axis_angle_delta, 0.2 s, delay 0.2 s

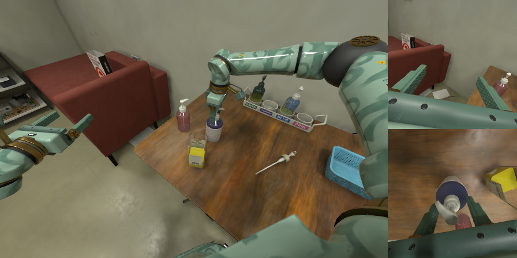R 553 -265 152, -1 0 -100, -68 73 1, 56. L 592 218 260, 90 -42 -14, -42 -91 -2, 100. Base. Head -20 48. Camera 167 -27 556, 63 -23 -74, -34 -94 0

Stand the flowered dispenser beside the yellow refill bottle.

right position: 0.1 0.0 -0.8; rotation: -0.24 -0.92 -0.29 0.5; gripper: 2.4
left position: 0.0 0.0 0.0
base: 0.0 0.0 0.0
head: 0.2 0.0
